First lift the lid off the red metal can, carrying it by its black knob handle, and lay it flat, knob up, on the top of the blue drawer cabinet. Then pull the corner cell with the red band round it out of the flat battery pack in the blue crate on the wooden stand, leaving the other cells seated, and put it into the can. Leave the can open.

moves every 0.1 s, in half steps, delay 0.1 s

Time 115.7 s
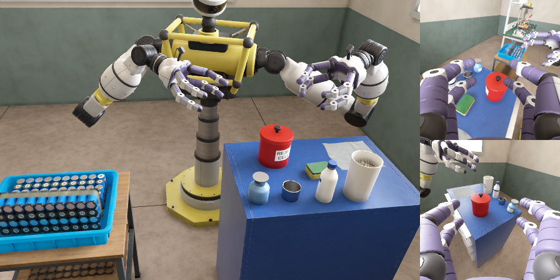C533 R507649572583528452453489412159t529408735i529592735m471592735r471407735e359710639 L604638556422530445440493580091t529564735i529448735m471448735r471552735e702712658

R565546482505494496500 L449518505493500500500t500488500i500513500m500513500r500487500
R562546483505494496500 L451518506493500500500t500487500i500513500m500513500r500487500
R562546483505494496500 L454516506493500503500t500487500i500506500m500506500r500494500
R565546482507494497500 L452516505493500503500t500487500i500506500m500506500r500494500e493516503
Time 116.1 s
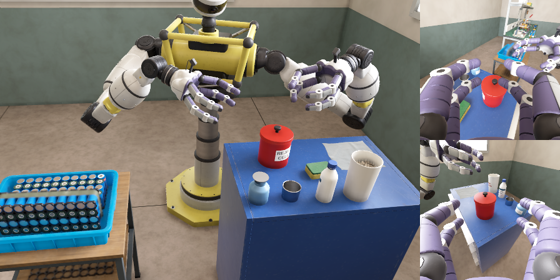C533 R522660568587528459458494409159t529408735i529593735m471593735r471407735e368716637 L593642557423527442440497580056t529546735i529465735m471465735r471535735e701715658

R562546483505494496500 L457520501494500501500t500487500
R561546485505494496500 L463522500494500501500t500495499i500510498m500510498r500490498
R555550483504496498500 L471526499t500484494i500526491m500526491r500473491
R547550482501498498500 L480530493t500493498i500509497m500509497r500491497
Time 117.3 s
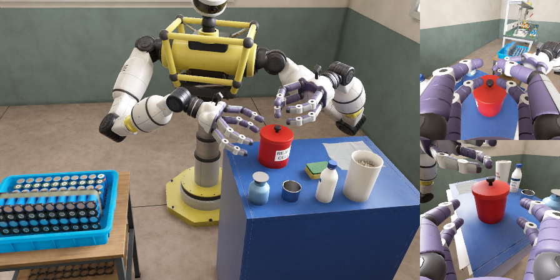C533 R549688560590528466465500406159t529408735i529593735m471593735r471407735e388730637 L579657555423524441439500580036t529531735i529469734m471469734r471531734e696726660

R500502500
hold
R500500500t500503500i500499500m500499500r500501500
R507502497t500504500i500495500m500495500r500505500 L497504498
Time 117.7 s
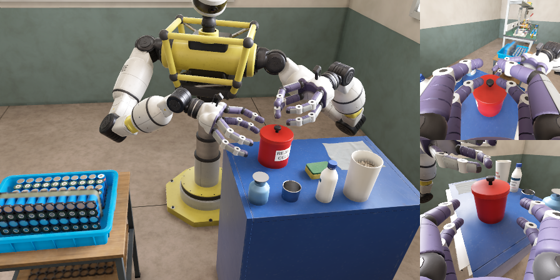C533 R550689560590528466464500407159t529408735i529593735m471593735r471407735e389731637 L579657554423524441439500579036t529531735i529469734m471469734r471531734e696727660

R517506493t500503500i500499500m500499500r500501500 L490508493
R536516484t500510501i500487502m500487502r500513502 L485516489
R551522478t500502500i500497500m500497500r500503500 L481524486
R560526475t500506500i500496500m500496500r500504500 L482528487
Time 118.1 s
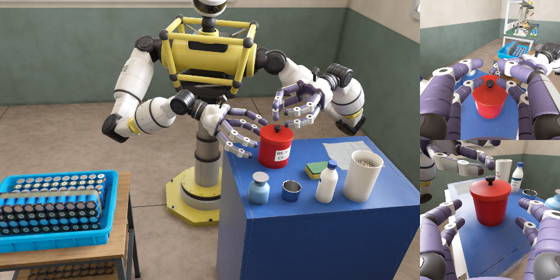C533 R555691558590528466465500406144t529416735i529586736m471586736r471414735e392731636 L576660553423524441439500579036t529531735i529469734m471469734r471531734e695727660

R560526475t500498499i500499499m500499499r500502499 L489526492
R555522475t500500499i500497499m500497499 L494524495
R550520479t500501500r500503500 L495524496
R539514484t500504500i500494500m500494500r500507500 L495522496
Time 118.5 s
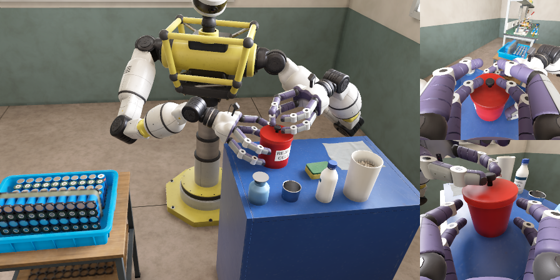C533 R567696553590528467465501406141t529416734i529582735m471582735r471417735e403731634 L574665551423524441439500579036t529531735i529469734m471469734r471531734e694729660

R527508490t500514500i500481500m500481500r500520500e521498495 L497516498
R514504495t500504500i500493500m500493500r500506500e510496497 L498508499
R505502496t500498500i500505500m500505500r500494500
Rt500493500i500512500m500510500r500489500
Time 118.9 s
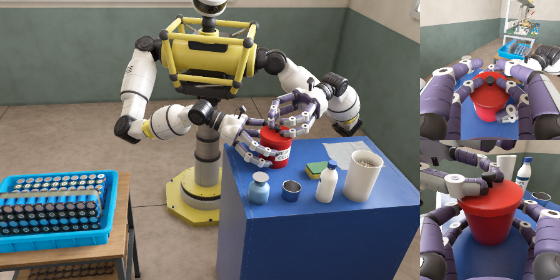C533 R572697551590528466464500407122t529424735i529572735m471573735r471427735e408730633 L573668550423524441439500579036t529531735i529469734m471469734r471531734e693732662

Ri500509500
Rt500503500i500499500m500499500r500500499 Lt500499500i500501500r500500501
Rt500515500i500489500m500488500r500511500 Lt500495500i500510500m500510500r500490500
Rr500512500
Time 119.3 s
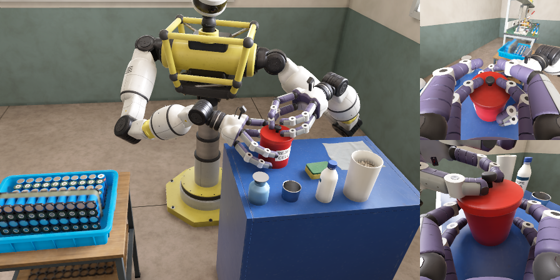C533 R573697551590528466464500407134t529421735i529580735m471580735r471420734e408730633 L573668550423524441439500579035t529530734i529470734m471469734r471530735e693732662

Rt500509500i500488500m500488500r500513500 Lt500495500i500504500m500505500r500494500
Rt500493500i500500499m500499500r500501500 Lt500495500i500503500m500505500r500495500
Rt500511499i500476498m500473498r500524498 Lt500499500i500500501m500501499r500498499
Rt500530496i500452492m500450491r500548492 Lt500494497i500512496m500513495r500487495
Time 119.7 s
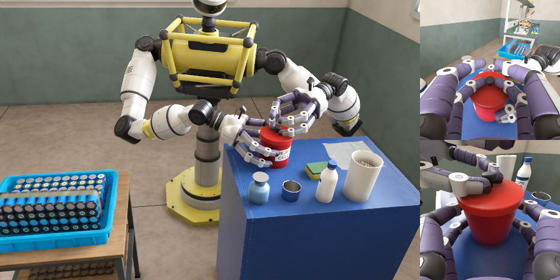C533 R572697551590528466464500407119t529427735i529571734m471573735r471428735e408730633 L573668550423524441439500579020t529523734i529477734m471476735r471525735e693732662

Rt500543492i500436484m500434483r500566483 Lt500486494i500523490m500525490r500474489
Ri500439484m500436483 Lt500481491i500530486m500532486r500467485
Lt500485493i500523489m500532485r500466484
Rt500540493i500439484 Lt500492496i500512494m500527488r500471487
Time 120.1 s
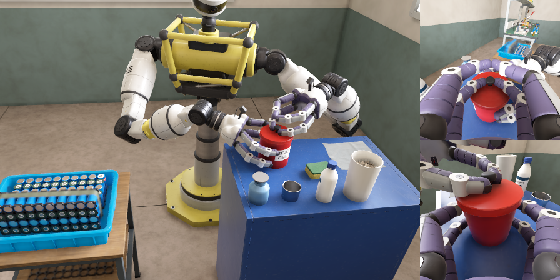C533 R573697551590528466464500407112t530430734i529568734m471569734r471430734e408730633 L573668550423524441439500579000t529514730i529494728m471479733r471523734e693732662

Lt500498499i500503498m500519492r500479491
Lt500504502i500495502m500511497r500487496
Lt500510504i500487505m500503500r500495499
Lt500510503i500487505m500502500r500496499
Lt500503501i500496502m500507498r500491497
R498502499 L500500500t500491496i500512495m500517493r500481492
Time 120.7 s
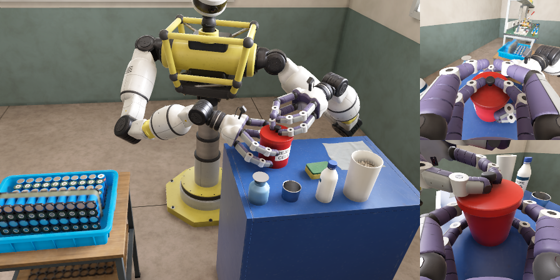C533 R573697551590528466464500407112t530430734i529568734m471569734r471430734e408730633 L573668550423524441439500579013t529522733i529483732m471478734r471523735e693732662

L500498500t500481492i500526488m500529487r500468486
R500504500 L500496500t500479490i500530484m500537481r500460481
L502494501t500487494i500519490m500535483r500463482
L503492500t500493497i500511495m500527488r500471487
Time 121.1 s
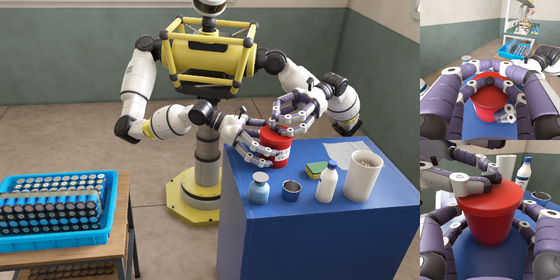C533 R572697551590528466464500407112t530430734i529568734m471569734r471430734e408730633 L573668550423524441439500579000t529514730i529493728m471479734r471522734e693732661

L503488500t500499499i500503498m500520492r500479491
L502486501t500505501i500495502m500512496r500487495
L502482501t500510503i500487505m500503499r500495498
L502478501t500510503i500486505m500502499r500496499
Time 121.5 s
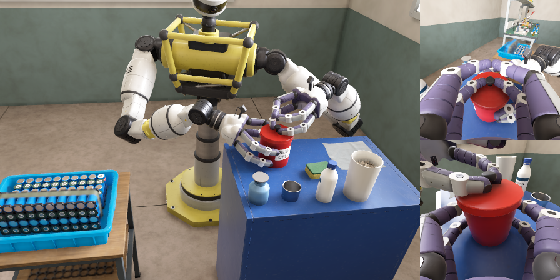C533 R573697551590528466464500407112t530430734i529568734m471569734r471430734e408730633 L573666550423524441439500579000t529517730i529492729m471479734r471523734e693731661

L500482500t500497500i500503499m500516494r500482494
L500482500t500481493i500526488m500533485r500466485
L500480500t500468484i500544474m500550472r500449471
L500480500t500475486i500535478m500551471r500449470
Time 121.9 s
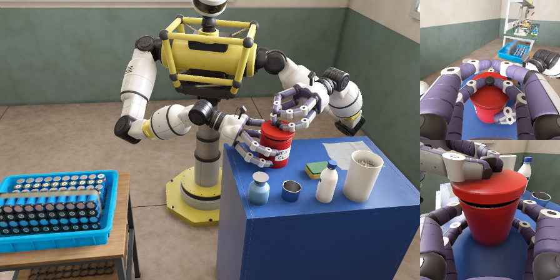C533 R573697551590528466464500407112t530430734i529568734m471569734r471430734e408730633 L573662550423524441439500579000t529514730i529494728m471479734r471521734e694727659

L500484500t500483491i500525485m500543477r500456477
L500490500t500489494i500517490m500536482r500464482
Lt500495497i500510495m500529487r500471487
L498498499t500500499i500502498m500521491r500479491
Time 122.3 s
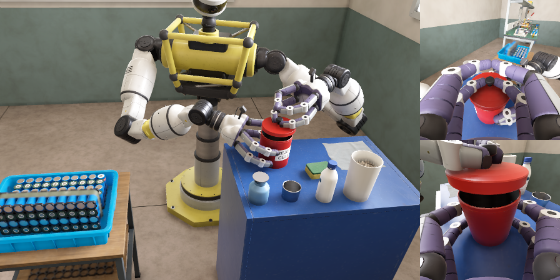C533 R573697551590528466464500407112t530430734i529568734m471569734r471430734e408730633 L573659550423524441439500579000t529514729i529494727m471479733r471521733e695724657

Lt500505501i500494502m500513495r500486495
Lt500510503i500486505m500505498r500494498
Lt500512504i500484506m500502499r500498499
Lt500499500i500501500m500515495r500486495
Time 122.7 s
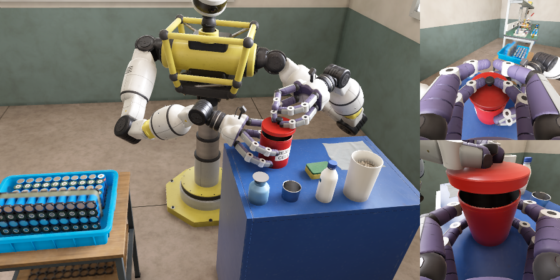C533 R573697551590528466464500407112t530430734i529568734m471569734r471430734e408730633 L573658550423524441439500579010t529522731i529486730m471478734r471521734e695724657

Lt500479492i500528487m500536484r500465484
Lt500464483i500548472m500553470r500447469
Lt500471485i500540475m500554468r500445467
Lt500479489i500530482m500549473r500450472
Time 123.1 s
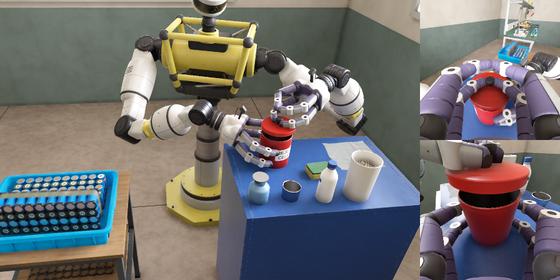C533 R573697551590528466464500407112t530430734i529568734m471569734r471430734e408730633 L573658550423524441439500579000t529513728i529494727m471480733r471521733e695724657

Lt500485492i500523487m500542478r500457478
Lt500491495i500516492m500535484r500464483
Lt500496498i500508496m500528488r500471488
Lt500502499i500500499m500520492r500479491
Lt500507502i500492503m500512496r500487495
Lt500512504i500484506m500504499r500495499
Lt500512505i500483507m500501500r500498500
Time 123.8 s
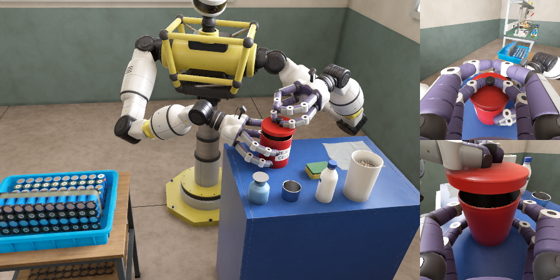C533 R573697551590528466464500407112t530430734i529568734m471569734r471430734e408730633 L573658550423524441439500579000t529516729i529493727m471480733r471521734e695724657

Lt500492497i500510495m500523490r500476490
Lt500472487i500538479m500543477r500456476
Lt500463481i500550469m500555467r500445466
Lt500475487i500534479m500554468r500446467
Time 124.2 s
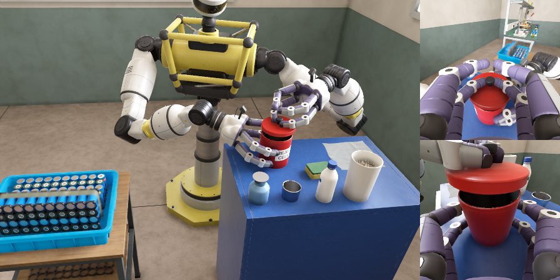C533 R573697551590528466464500407112t530430734i529568734m471569734r471430734e408730633 L573658550423524441439500579000t529514728i529494726m471479733r471521734e695724657

Lt500481490i500527484m500547474r500452473
Lt500487493i500520489m500540479r500458478
Lt500493496i500512494m500533485r500465484
Lt500498498i500505498m500526489r500473488
Lt500504500i500497501m500519492r500480492
Lt500508503i500489505m500511497r500488496
Lt500513504i500482507m500503499r500496499
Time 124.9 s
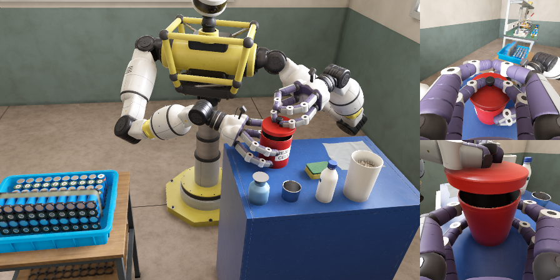C533 R573697551590528466464500407112t530430734i529568734m471569734r471430734e408730633 L573658550423524441439500579000t529516728i529494726m471480733r471521733e695724657

Lt500506503i500490504m500508497r500491497
Lt500485494i500519491m500530486r500469486
Lt500466485i500544475m500549472r500450472
Lt500467484i500545473m500554468r500445467
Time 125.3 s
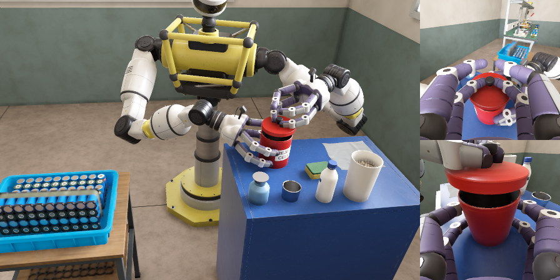C533 R573697551590528466464500407112t530430734i529568734m471569734r471430734e408730633 L573658550423524441439500579019t529525731i529481731m471479733r471521734e695724657

Lt500478489i500532481m500552470r500448469
Lt500484492i500525486m500545476r500455475
Lt500490494i500518490m500538481r500462480
Lt500495497i500510495m500531486r500469485
Lt500501499i500503498m500524490r500476489
Lt500506502i500495502m500516494r500484494
Lt500510504i500487506m500508498r500492497
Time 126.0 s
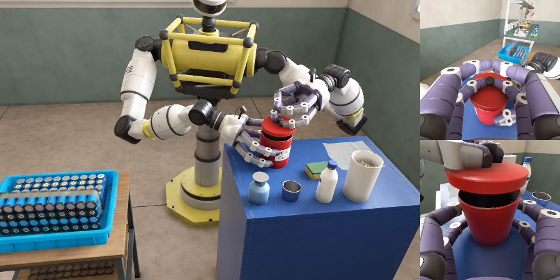C533 R573697551590528466464500407112t530430734i529568734m471569734r471430734e408730633 L573658550423524441439500579000t529515728i529494726m471480733r471520734e695724657

Lt500513505i500481508m500501500r500499500
Lt500494498i500507497m500523490r500476490
Lt500473488i500535480m500543477r500456477
Lt500464481i500549469m500554467r500445466
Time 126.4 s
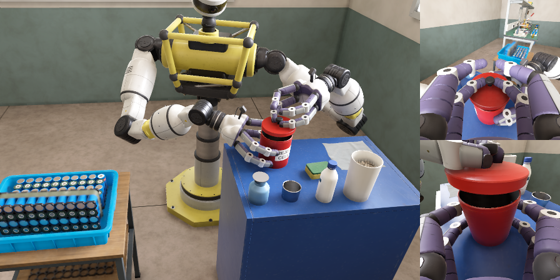C533 R573697551590528466464500407112t530430734i529568734m471569734r471430734e408730633 L573658550423524441439500579021t529526732i529480732m471479734r471521734e695724657

Lt500476487i500534479r500446467
Lt500482491i500526485m500547474r500453473
Lt500488494i500519490m500540479r500460479
Lt500494496i500511494m500533484r500466484
Lt500499499i500504498m500526489r500474488
Lt500504502i500496502m500518493r500481493
Lt500509503i500488505m500511496r500489496
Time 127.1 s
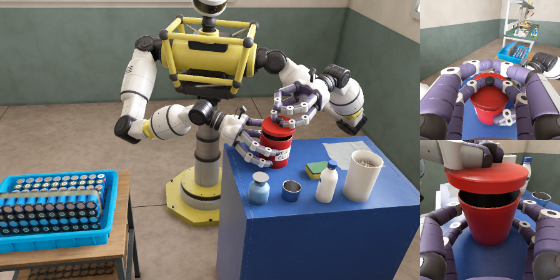C533 R573697551590528466464500407112t530430734i529568734m471569734r471430734e408730633 L573658550423524441439500579000t529515727i529494726m471480733r471520733e695724657

Lt500514505i500481508m500502500r500497499
Lt500503501i500495502m500513495r500487495
Lt500482493i500524488m500534484r500466483
Lt500464483i500548471m500553469r500447469
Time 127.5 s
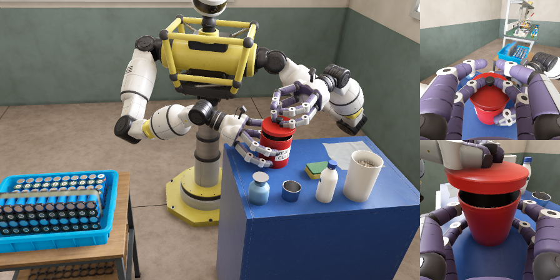C533 R573697551590528466464500407112t530430734i529568734m471569734r471430734e408730633 L573658550423524441439500579017t529524731i529482731m471479733r471521734e695724657

Lt500469484i500542474m500554467r500446467
Lt500479489i500530482m500550471r500449470
Lt500485492i500523487m500543476r500456476
Lt500490495i500516492m500537482r500463481
Lt500496498i500508496m500529487r500470486
Lt500502500i500501500m500522491r500477490
Lt500507502i500493503m500514494r500485494
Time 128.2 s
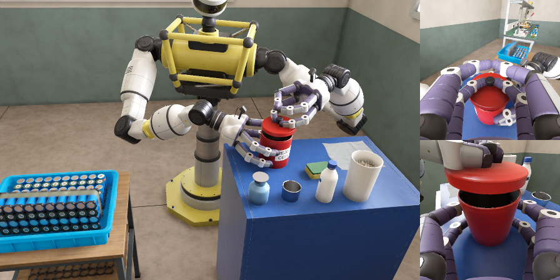C533 R573697551590528466464500407112t530430734i529568734m471569734r471430734e408730633 L573658550423524441439500579000t529515728i529494726m471480733r471520733e695724657

Lt500511504i500485506m500506498r500493498
Lt500513505i500481508m500501500r500499500
Lt500493497i500509496m500524490r500476490
Lt500472487i500537480m500544477r500456476
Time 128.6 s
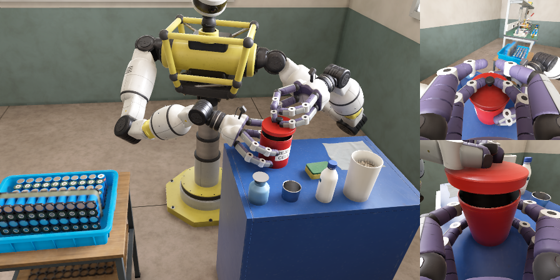C533 R573697551590528466464500407112t530430734i529568734m471569734r471430734e408730633 L573658550423524441439500579023t529527732i529479732m471479734r471521734e695724657

Lt500463482i500550470m500554468r500446467
Lt500476488i500533479m500554468r500446467
Lt500482491i500526485m500547474r500453473
Lt500488494i500519490m500540479r500459479
Lt500494497i500512494m500533484r500466484
Lt500499499i500504498m500526489r500474488
Lt500505501i500496501m500518492r500481492
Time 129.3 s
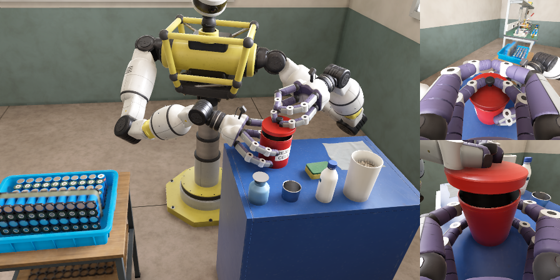C533 R573697551590528466464500407112t530430734i529568734m471569734r471430734e408730633 L573658550423524441439500579000t529514727i529494726m471480733r471520733e695724657

R500500500 Lt500510503i500488505m500510496r500489496
Lt500514505i500482507m500502499r500497499
Lt500510505i500485507m500501500r500499500
Lt500504503i500493504
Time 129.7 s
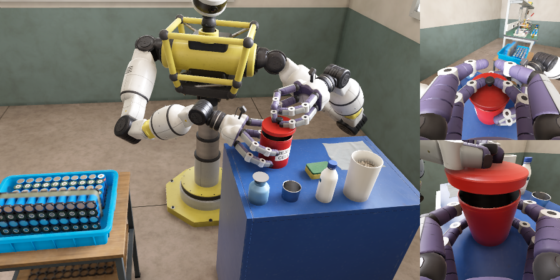C533 R573697551590528466464500407112t530430734i529568734m471569734r471430734e408730633 L573658550423524441439500579020t529526731i529481732m471479733r471521734e695724657

Rt500532495i500450489m500448489r500553489 L502500501t500496500i500503499m500505498r500494498
Rt500512499i500480498m500479498r500521498 L513500507t500483495i500523491m500522491r500477491
Rt500499500i500501500m500501500r500499500 L527500514t500470487i500541479m500541479r500459479
Rt500497500i500503500m500503500r500497500 L550500524t500465482i500548471m500554468r500446467
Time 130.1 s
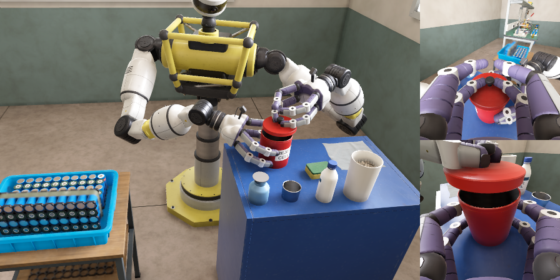C533 R573697551590528466464500407114t530429734i529568734m471570735r471429734e408730633 L575658551423524441439500579003t529518730i529489729m471479733r471520734e695725657

Rt500496500i500504500m500504500r500496500 L568500532t500476487i500533479m500552470r500448469
Rt500486500i500517500m500515500r500486500 L584500541t500482490i500525485m500545475r500455475
Rt500476500i500525500m500523500r500477500 L590500543t500488494i500518490m500538481r500462481
Rt500483500i500519500m500518500r500483500 L591500541t500493496i500511494m500531485r500469485
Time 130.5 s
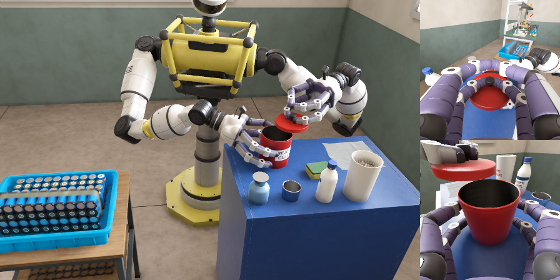C533 R572697551590528466464500407126t530423734i529575734m471576735r471423734e408730633 L588658558423523441439500579000t529513728i529495726m471480733r471520733e694732666

Rt500493500m500508500r500492500 L590502543t500499499i500503498m500523490r500476490
Rt500501500i500501500 L579512537t500505501i500495502m500516494r500484494
L567526531t500510503i500487505m500508497r500492497
L543550519t500513505i500482507m500501500r500499500
